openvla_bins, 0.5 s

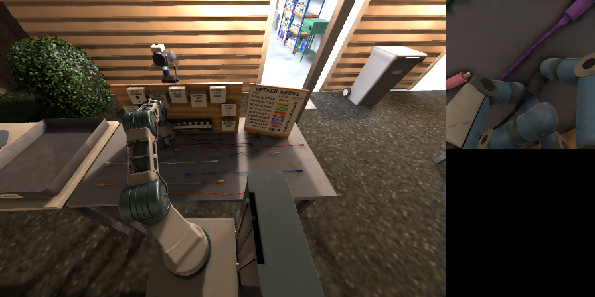R -356 -41 987, 1 67 74, -23 -72 65, 0, tips 0 -4 154, 43 0 157, 0 9 155, 24 0 99. Base. Head -90 48. Camera 727, 0 -67 -74

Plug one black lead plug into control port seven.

128 128 128 128 128 128 0 128 127 129 127 128 129 128 126 127 128 128 128 128 128 128 128 128
